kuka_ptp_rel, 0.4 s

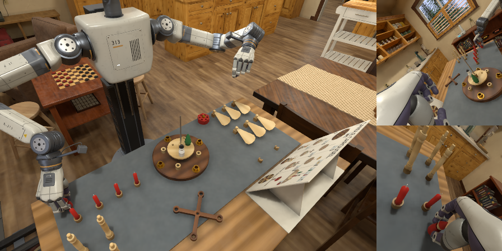R joints 41 83 -63 113 38 -58 77, 484 -460 49, -1 0 -100, 87 -50 0, 13, tips 15 33 125, 24 61 126, 6 62 125, -10 40 62, -21 39 55. L joints 36 65 -13 102 113 -71 -39, 517 295 290, 19 -36 -91, -43 81 -41, 18, tips 17 -24 107, 17 -70 108, 7 -44 74, -10 -40 66, -21 -39 59. Torso joints 708. Base. Camera 1019 -355 746, -57 46 -68, 61 79 2

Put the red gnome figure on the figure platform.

R: PTP_REL {A1 0.62, A2 0.61, A3 0.67, A4 0.64, A5 1.29, A6 -0.76, A7 -0.86}
R: GRIP(0.0)
R: SET_middle({middle_x 0.1, middle_y -0.9, middle_z -0.6})
R: SET_ring({ring_x 0.1, ring_y 0.8, ring_z -2.1})
R: SET_little({little_x -0.7, little_y 1.6, little_z -1.9})
L: PTP_REL {A1 0.08, A2 -0.05, A3 -0.07, A4 -0.02, A5 -0.06, A6 -0.02, A7 0.04}
L: GRIP(18.0)
